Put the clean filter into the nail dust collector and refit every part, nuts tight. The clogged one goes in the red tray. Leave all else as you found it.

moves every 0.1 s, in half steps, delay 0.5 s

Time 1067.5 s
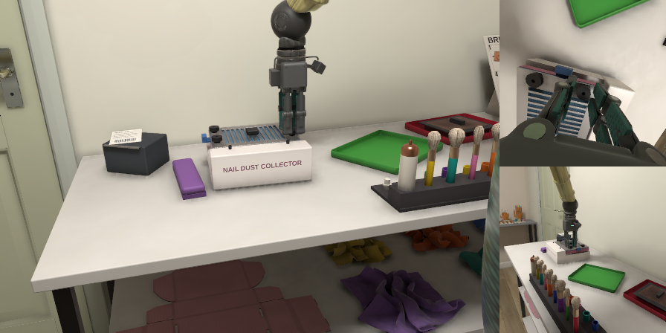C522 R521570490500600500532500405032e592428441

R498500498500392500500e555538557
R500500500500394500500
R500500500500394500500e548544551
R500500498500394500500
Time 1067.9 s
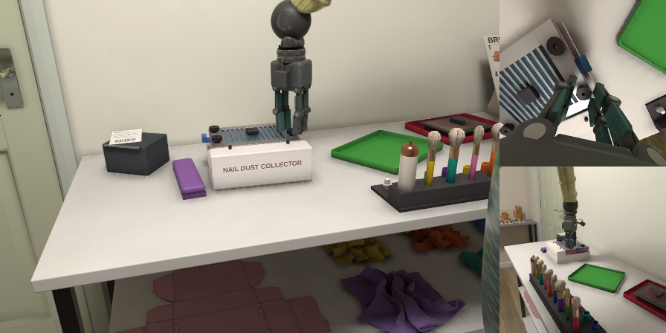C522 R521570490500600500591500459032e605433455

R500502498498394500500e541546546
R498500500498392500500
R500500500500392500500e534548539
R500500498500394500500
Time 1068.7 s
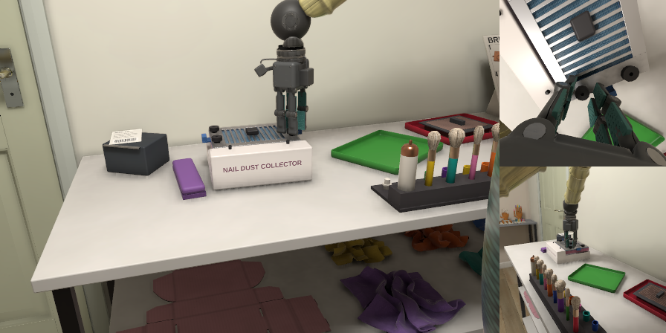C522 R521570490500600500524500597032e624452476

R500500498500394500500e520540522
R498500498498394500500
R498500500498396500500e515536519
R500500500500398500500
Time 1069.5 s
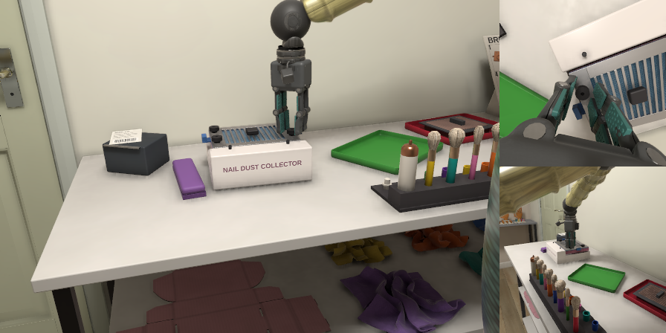C522 R521569490500600500404500529032e633470486

R498502498500416500500
R500502498500442500500
R500500500500476500500
R500500500
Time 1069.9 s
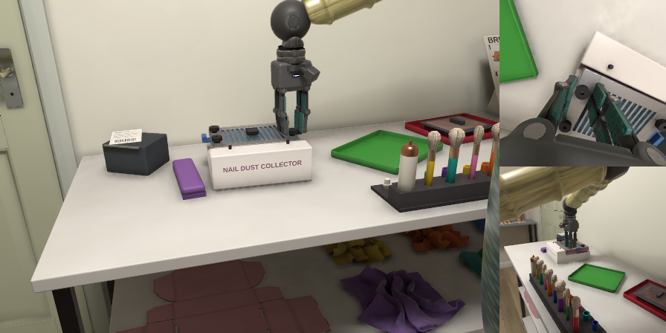C522 R521570490500600500416500445032e636476489

R500500500500500500487
hold
hold
hold
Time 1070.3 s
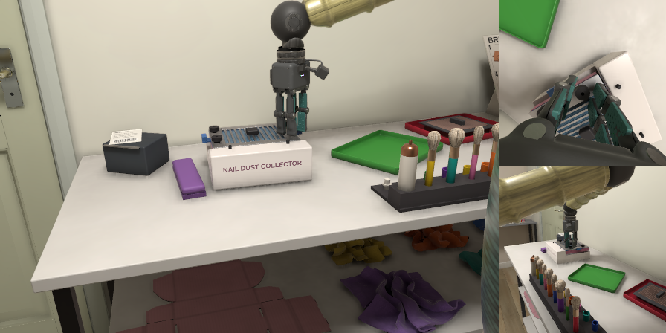C522 R521570490500600500440500420032e637480491

hold
R500500500500520500496e500500500
R500500500500552500500
R500500500500578500500e493482493
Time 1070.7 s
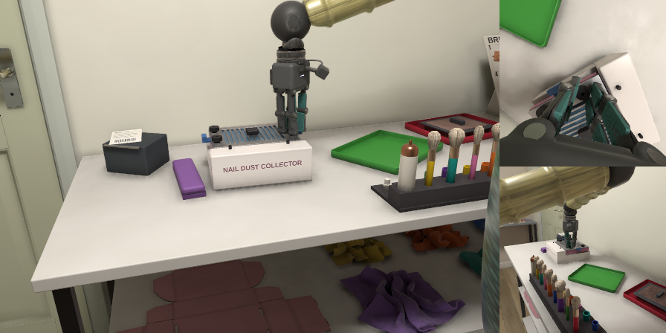C522 R521570490500600500440500420022e637480491

R498500498500592500500
R498500498500600500500e490474490
R498500498500602498500
R498500498500602498500e486470487
R498500498500602498500
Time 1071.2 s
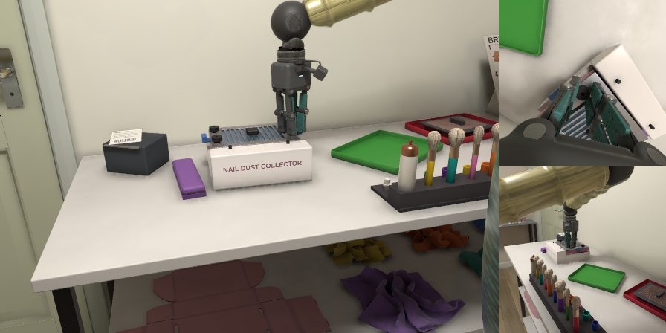C522 R521570490500600500416500446022e636478490

R498500500500604498500e485468483
R498500500500606498500
R498500500500606498500e481464480
R498500500500606500500
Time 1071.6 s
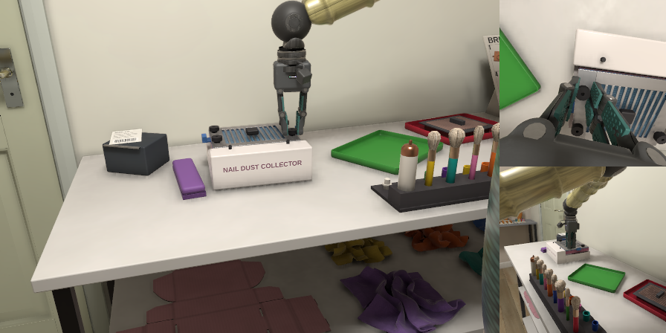C522 R522570490500600500402500520022e634471487

R498500500500608500500e478460476
R498500500500608498500e474460473
R498500500500608498500e471458470
R498500500502608498500
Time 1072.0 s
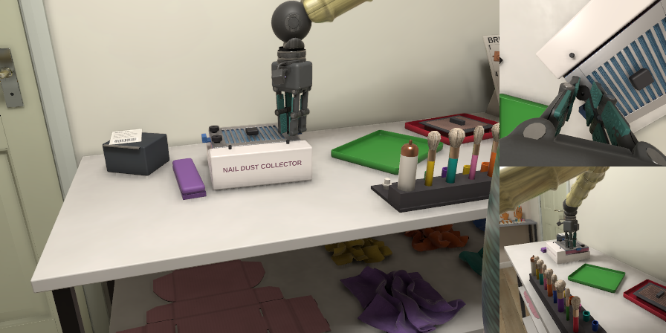C522 R522570490500600500455500589022e631463483

R498500500502606500500e466456465
R498500500502606500500
R498500502500608500500e459456458
R498500502500608498500e457458456
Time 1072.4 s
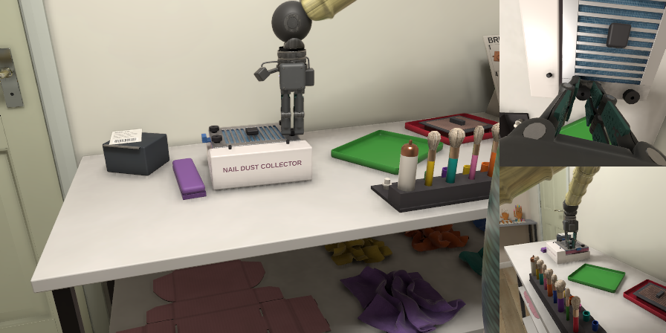C522 R522570490500600499525501597022e626454477

R498500502502608498500
R498500502502606498500e449458446
R498500502502606498500
R498500502500608500500e445464443
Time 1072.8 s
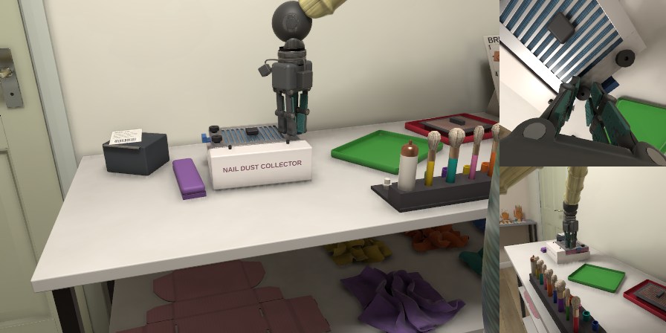C522 R522571489500600499592501538022e618445469

R498500502500608500500
R498500500502606498500e440472440
R498500500502606498500
R498500500500608500500
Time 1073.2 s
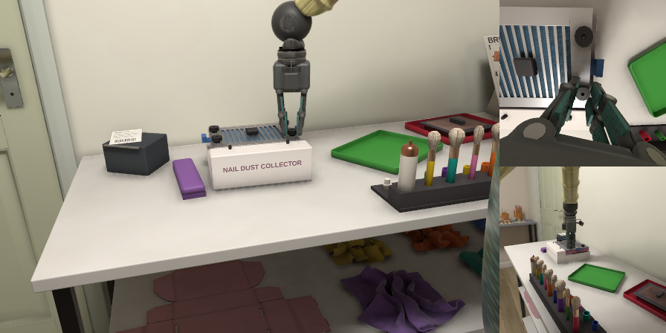C522 R522571489500600500595500468022e608436458

R500500500500608500500e436484436
R500500500500606498500e438490438
R500500500500602498500
R498500500500590498500e431498431
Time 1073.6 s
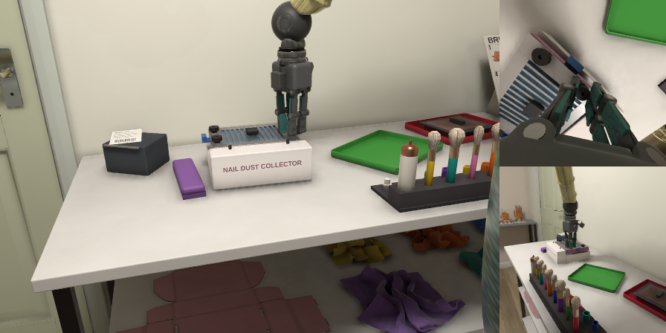C522 R521571489500600500541500409022e595430445

R498498500502566498500
R498498500502532498500e464502463
hold
hold
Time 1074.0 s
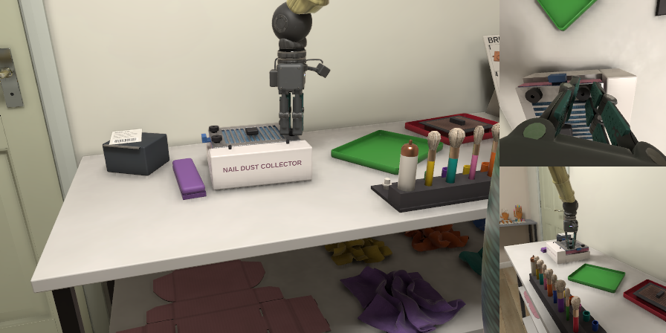C522 R521571489499600499462499407022e582427432

R500498500500500500510
hold
hold
hold
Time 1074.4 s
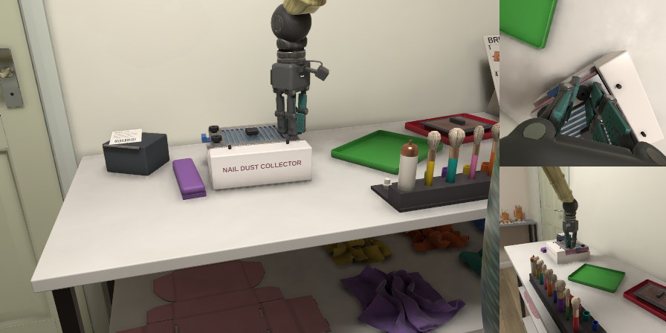C522 R521571489500600500436500423022e574427424

R500500500502496500500
R500500500500474500500
R500498500500446498500
R502498500500422500500
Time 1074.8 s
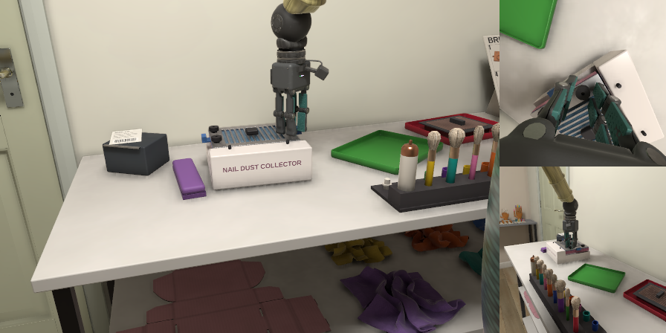C522 R521571489500600500436500424032e574427425

R500498498500406500500e559498555
R500498500500400500500
R500498502500398500500
R500498500500398500500e560512562
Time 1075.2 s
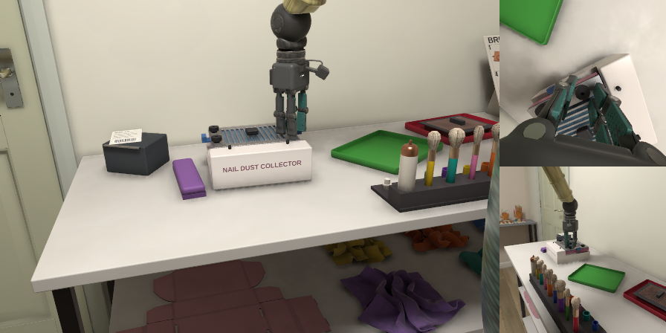C522 R521571489500600500453500412032e577427427

R500500498500398500500
R502500500498398500500e558522561
R500500500498398498500e557528559
R500500500500398500500
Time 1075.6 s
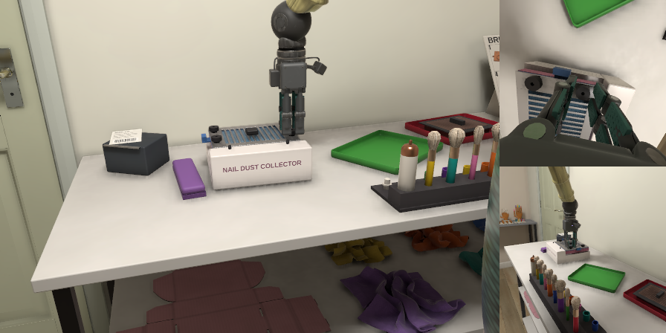C522 R521570490500600501535501406032e589428439

R500500500500398500500e553532554
R500500498500400500500
R500502498500400500500e547538553
R500500500500398500500
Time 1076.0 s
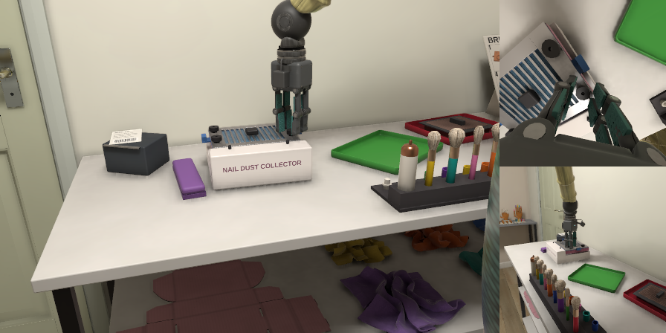C522 R521570490500600500587500450032e602432452

R500500500498398500500e545544547
R500500500498398500500
R500500500500398500500e537544541
R498500498500398500500
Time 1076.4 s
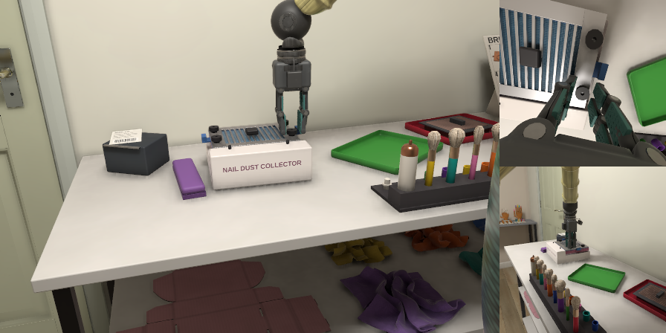C522 R521570489500600500597500525032e613440464

R500502498500398500500e531544534
R500500500500398500500
R500500500500398500500e525542529
R498500498500398500500
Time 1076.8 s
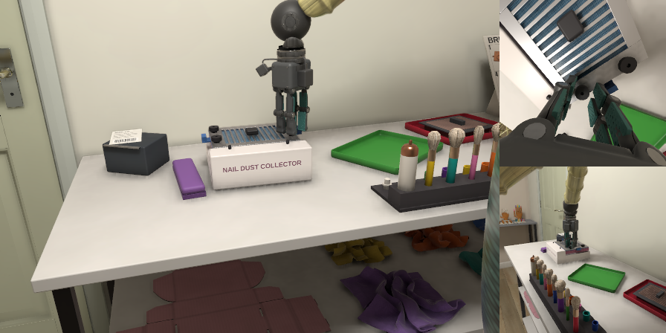C522 R521570490500600500551500586032e622449473

R498500498500398500500e522540524
R498500498498398500500
R500500500498398500500e519538522
R500500500500398500500
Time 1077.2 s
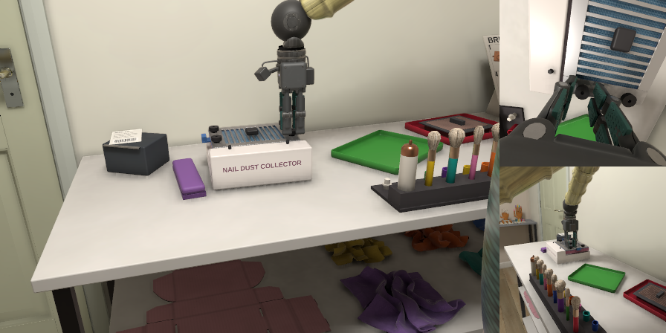C522 R521570490500600500475500597032e628458480

R500500500500398500500e515534517
R500498500500398502500
R500500500500398500500e514534515
R500500500500396500500
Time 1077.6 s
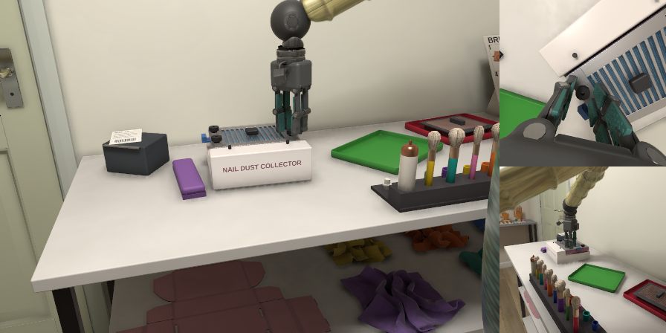C522 R521570490500600500414500551032e632467485

R500502498500396500500e510530512
R498500498500398500500
R500502500498400500500e506530511
R498500500498408500500
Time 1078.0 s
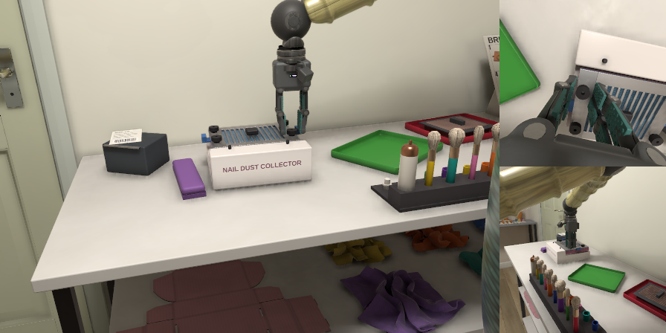C522 R521569490500600500403500476032e635474488

R500504500500422500500e507522507
R500502500500452500500
R500500500500482500500
hold
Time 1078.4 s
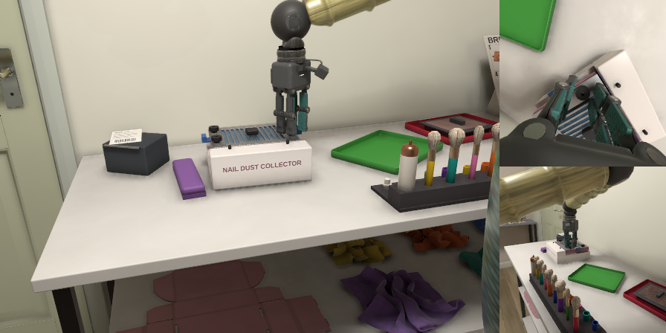C522 R521570490500600500449500414032e637480491

R498500498500500500485
hold
hold
R500500500
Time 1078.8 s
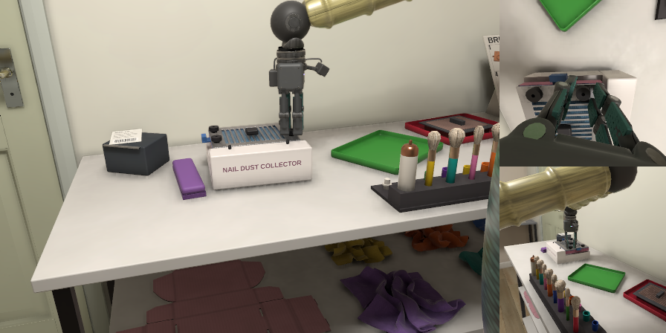C522 R521570490500600500485500401032e638483492

hold
hold
R500500500500532500500
R500500500500564500500e499486496
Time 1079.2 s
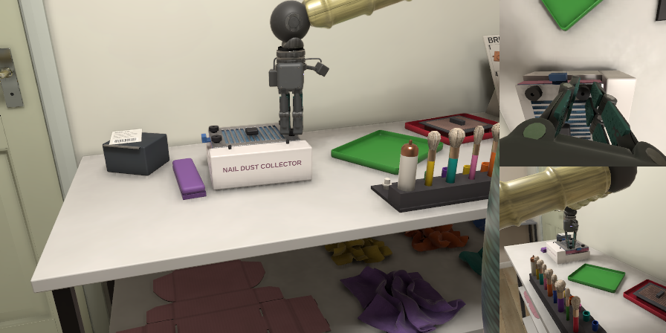C522 R521570490500600500485500401021e637483492

R500500500502584500500
R500500500502596500500e495476491
R500500498502600500500
R500500498500602498500e492474490
R500500498500602498500
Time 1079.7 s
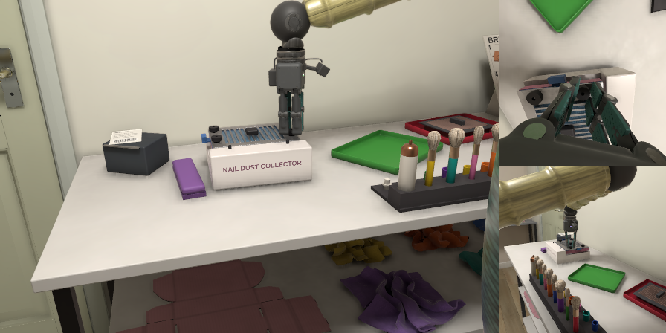C522 R521570490500600500455500411021e637482491

R500500498500602498500e488470488
R500500498500602498500
R500500498500602498500e484468485
R500500498500602498500
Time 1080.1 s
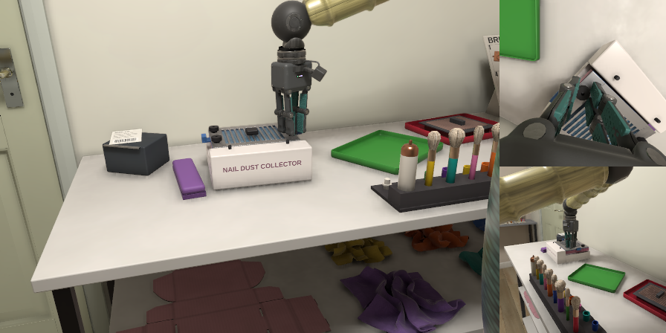C522 R521570490499600500409499459021e636476489

R500500498500602498500e481464480
R500500498500602498500
R500500498500602498500e479466480
R500500498500602498500
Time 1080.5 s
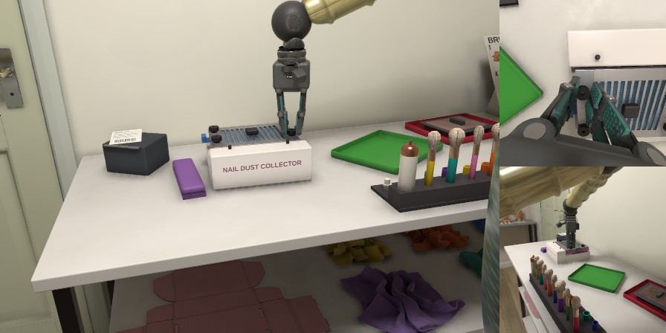C522 R521570490499600500410499543021e634469486

R500500500498602498500e474462475
R500500500498602498500
R500500500500602498500e471460470
R500500500500602498500
